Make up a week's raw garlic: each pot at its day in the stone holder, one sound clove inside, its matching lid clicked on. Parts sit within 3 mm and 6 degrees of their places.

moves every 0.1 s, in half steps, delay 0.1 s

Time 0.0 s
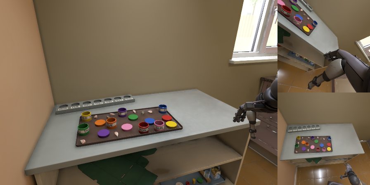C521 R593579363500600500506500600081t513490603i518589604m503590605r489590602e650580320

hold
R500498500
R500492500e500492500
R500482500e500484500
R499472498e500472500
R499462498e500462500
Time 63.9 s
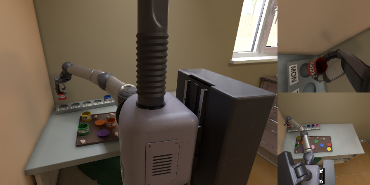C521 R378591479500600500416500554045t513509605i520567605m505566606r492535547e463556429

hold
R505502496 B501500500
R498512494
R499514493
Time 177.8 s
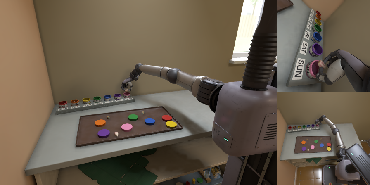C521 R479602519500600500403500522006t514525590i515551591m506537557r492535551e553558462

R503516497
hold
hold
hold
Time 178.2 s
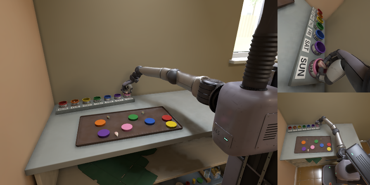C521 R480606519500600499403500522006t514525590i515551591m506537557r492535551e553559462

Rt500501499i500498499
R499496496t500501500i500499500
Rt500499500i500501500
R500494497t500497500i500502500
R500482497t500496500i500503499
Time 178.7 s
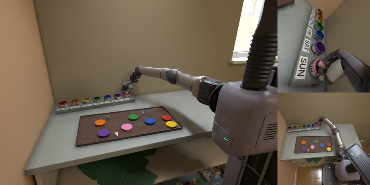C521 R479606519500600499403500522007t514525591i515551592m506537557r492535551e553559462

R502468496t499495500i499504500
R501446489t500497500i499506500m500500502r500499502
R501432476502498499500m500500504r500499503
R497436440502494499500r500499503
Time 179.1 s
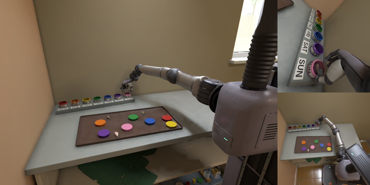C521 R479602519500600499403500522014t514520591i514556591m506537558r492535551e554558462

R497450404500490500500m500500503r500500502
R495470374500486500500r500500502
R494484360500484500500
R493492353500484500500
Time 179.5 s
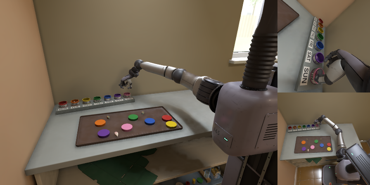C521 R479593506500600500402500518016t514519590i514559591m506536562r492534555e564559465

R492498351500482500500
R494500350498482501500
R492500351498482501500
R492500351499484498500
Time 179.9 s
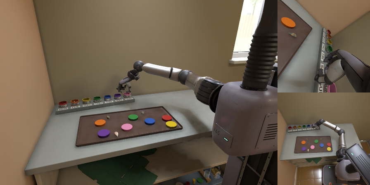C521 R478592483500600501400500509016t514519590i514559591m506536562r492534556e572561466

R492498351499484498500
R492500351499484498500
R492500351500482500500
R493500353500482500500
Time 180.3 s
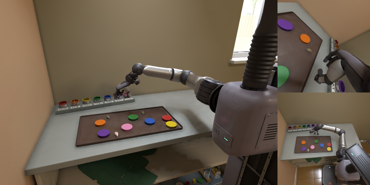C521 R476592459500600500400500500016t514519590i514559591m506536562r492534556e572561466

R493498353500482500500
R493498353497484500500
R493500353497484500500
R491514357498484501500
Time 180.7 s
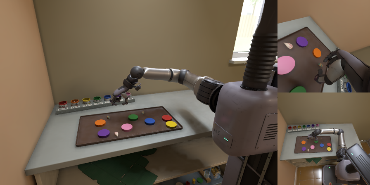C521 R475593434500600501401500490016t514519590i514559591m506536562r492534556e566560465

R493530366500484500500
R495554393500488500500
R498572424500492500500
R499570457
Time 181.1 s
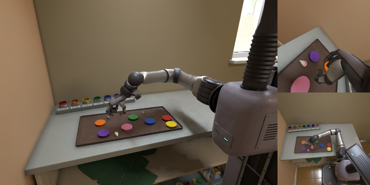C521 R474597412500600500402500481016t514519590i514559591m506536562r492534556e556558463

R499556480
R501532492
hold
R502504499500498500500
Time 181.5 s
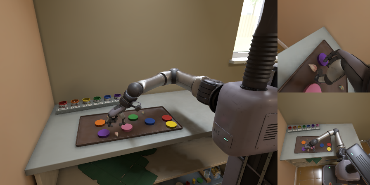C521 R473606407500600500402500480016t514519590i514559591m506536562r492534556e553558462

hold
hold
hold
hold
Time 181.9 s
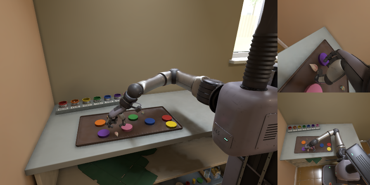C521 R474608407500600500402500479016t514519590i514559591m506536562r492534556e553558462

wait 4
R502514499
R503530500500498500500
R503542500
R503544500500496500500
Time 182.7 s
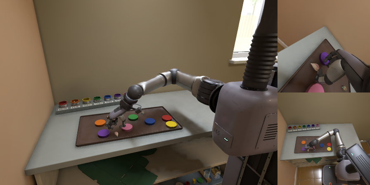C521 R474609407500600500402500479016t514519590i514559591m506536562r492534556e553558462

R502538499
R502530499
R502524499
R500518497
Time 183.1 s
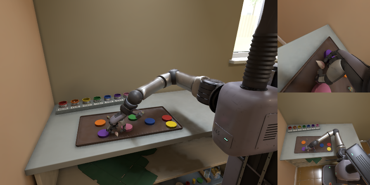C521 R474617408500600500403500477016t514519590i514559591m506536562r492534556e552559462

R500514497
hold
hold
R502502499i500501501
hold
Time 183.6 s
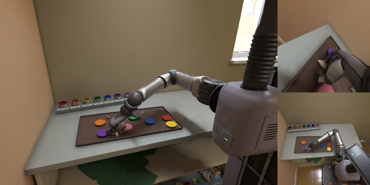C521 R474619408500600500403500477016t514519590i514559591m506536562r492534556e552559462

hold
Rt500505500i500496501
R502500499
hold
Ri500495500
Rt500502500i500495500
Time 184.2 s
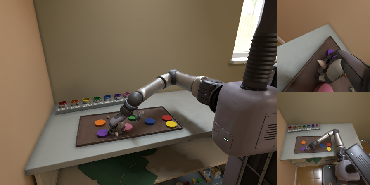C521 R474618407500600500403500477010t514524590i514556592m506536562r492534556e552559462

Rt500499500i501495500
Rt500498500i500499500
Rt500500499i500498499r500500499
R502500499t500502499i500498499m500500497r500500497
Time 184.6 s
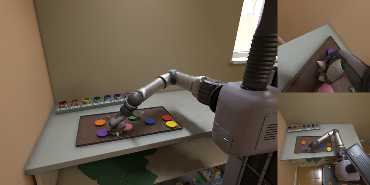C521 R474618408500600500403500477009t514523590i515553591m506536562r492534556e552559462

R502494499t501503499i501497499
R500484497
R500468497m500500497r500500498
R500450497t500503499r500500498
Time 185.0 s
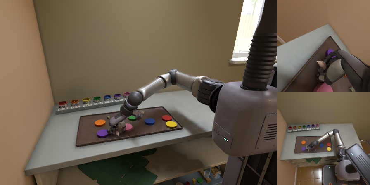C521 R474617408500600500403500477007t515524590i515552591m506536559r492534553e552559462

R501430502i500497499
R499410514500504500500m500500498r500501498
R497400531500508500500
R494408562500514500500
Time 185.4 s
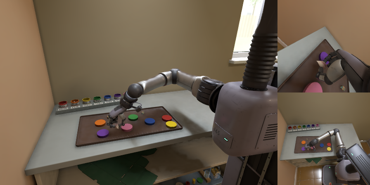C521 R474606409500600500402500478007t515525590i515551591m506537556r492534550e554558462

R489430591500518500500
R487458617500524500500
R486480628500526500500
R484494632500528500500
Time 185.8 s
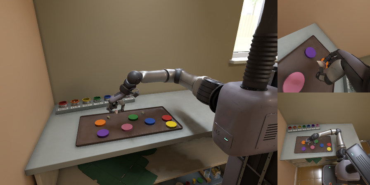C521 R472595424500600500401500488007t515525590i515551591m506537556r492535550e559558464

R485498634500528500500
R485498634500528500500
R485498634502528499500
R485500634503528500500
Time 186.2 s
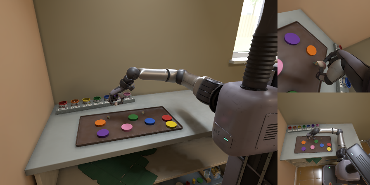C521 R469595446500600499400500504006t515525590i515551591m506537556r492535550e564560465

R485500634503528500500
R485500634501528502500
R485498634501528502500
R485498634500528500500
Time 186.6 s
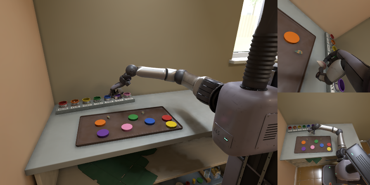C521 R467595469500600499402500520006t515525590i515551591m506537556r492535550e564560465

R484498635502528499500
R482498633503528500500
R484498629503526500500
R487498617503524500500
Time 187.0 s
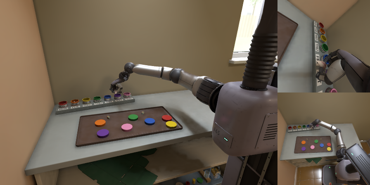C521 R464595491500600499406501535006t515525590i515551591m506537556r492535550e558558464

R488498603501522502500e430488475
R491496577501516502500e436492475
R495498553501512502500e445498478
R497498528
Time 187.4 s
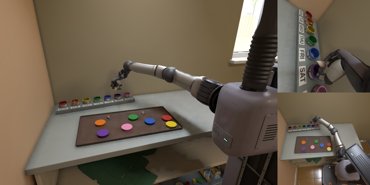C521 R462595507500600499411500545006t515525590i515551591m506537556r492535550e548556460

hold
hold
hold
hold
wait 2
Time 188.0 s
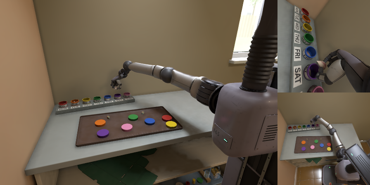C521 R462595511500600500412500548006t515525590i515551591m506537556r492535550e544555458

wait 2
B504501500
B516502500
B532504500
B546506500
B554507500
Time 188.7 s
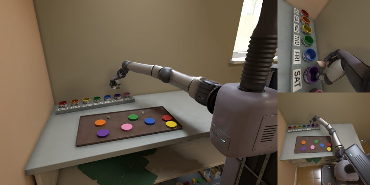C521 R457594509499600499412499548006t515525590i515551591m506537556r492535550e538556456

B556507500
R504496499 B551506499
B539505499
B523503500
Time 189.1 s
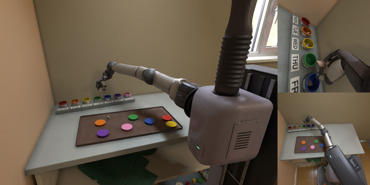C521 R434595502500600500412500548006t515525590i515551591m506537556r492535550e517555450

hold
hold
hold
hold
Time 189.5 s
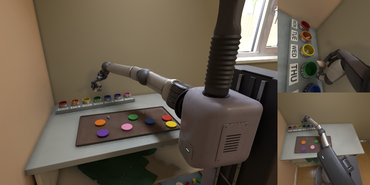C521 R429595500500600500412500548006t515525590i515551591m506537556r492535550e512555448

hold
hold
hold
hold
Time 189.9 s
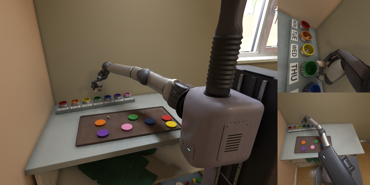C521 R429595500500600500412500548006t515525590i515551591m506537556r492535550e511555448

R502504496
R502510496
R502514496
R503514497
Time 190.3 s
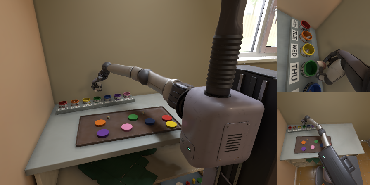C521 R429595500500600500412500548006t515525590i515551591m506537556r492535550e512556448

hold
hold
hold
hold
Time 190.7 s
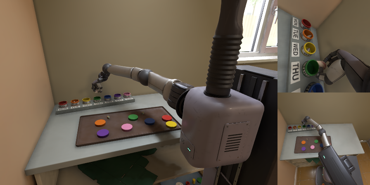C521 R430598500500600500412500548006t515525590i515551591m506537556r492535550e512556448

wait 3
R500510497
R500524497502500499500
R500534497
R500536497
R500532497
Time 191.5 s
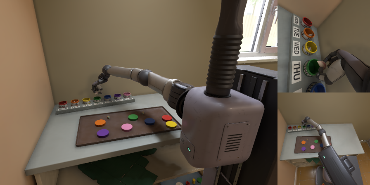C521 R429601500500600500412500548006t515525590i515551591m506537556r492535550e512557448

R500526497
R502516499
R502508499
hold
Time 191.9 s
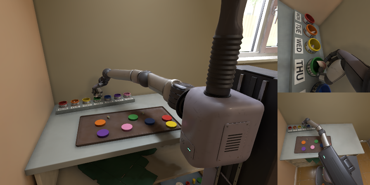C521 R429606500500600500412500548006t515525590i515551591m506537556r492535550e512558448

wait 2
R502496496
Rt500501500i500499500
Rt500499500i500501500
R502494499t500497500i500502500
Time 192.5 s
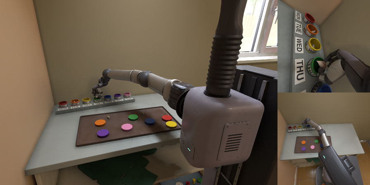C521 R429606500500600500412500548007t515525590i515552591m506537556r492535550e512558448

R502482499t500496501i500503500
R502466496t499495500i499504500
R506444492t499497500i499505500m500500502r500500502
R516432485m500500504r500499504
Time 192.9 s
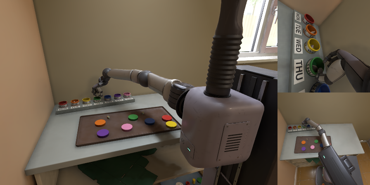C521 R429604500500600500412500548012t514521591i515555591m506537556r492535550e512558448

R535440466m500500505r500499504
R552458450i500501500m500500504r500499503
R555478447m500500503r500500502
R545488458
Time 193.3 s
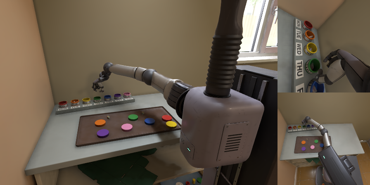C521 R434595496500600500412500548015t514519590i514558591m506536560r492534554e521557452

R527496473r500500501
R511498486
hold
hold
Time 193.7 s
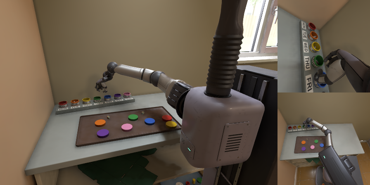C521 R439594491500600500412500548016t514519590i514559591m506536562r492534555e529560454

hold
Rt501500501i500501502m500500501
Rt501495507i500508509m499501510
Rt501485513i501519513m498511528
Rt501476512i503526510m499537540
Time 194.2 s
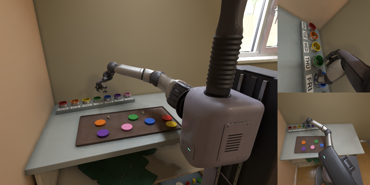C521 R439594491500600500412500548020t514517594i514564597m505536568r492534555e529560454

Rt501475506i505521504m500549532
Rt498484500i505511500m501538515
Rt498492499i503504500m501522502
Rm501510500
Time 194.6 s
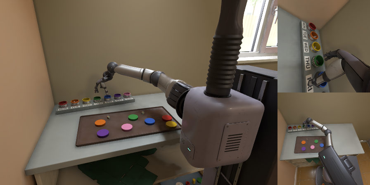C521 R439594491500600500412500548081t514491603i519588604m505582605r492534555e529560454

hold
R502498496t499509501i501492501m500495500
R508494491500496500500t500510502i501495501
R516492485500490500500t500508501i500497500m500496500
